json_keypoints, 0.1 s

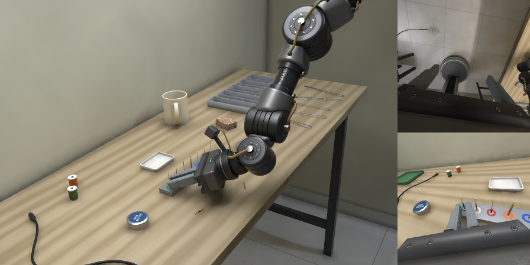R 607 -621 29, 44 -81 -38, -88 -47 0, 12. L 510 -53 366, 0 0 -100, 0 -100 0, 110. Camera 1218 -20 562, -69 -58 -43, -63 78 -5
{"right": {"points": [553.9, -523.4, 74.6, 620.8, -613.6, 29.4, 592.8, -628.7, 29.3]}, "left": {"points": [509.8, -53.2, 486.3, 509.7, -118.0, 366.2, 509.7, 12.0, 366.4]}}

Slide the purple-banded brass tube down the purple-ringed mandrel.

{"right": {"points": [553.0, -521.6, 77.3, 619.9, -611.8, 32.0, 591.9, -627.0, 32.0]}}
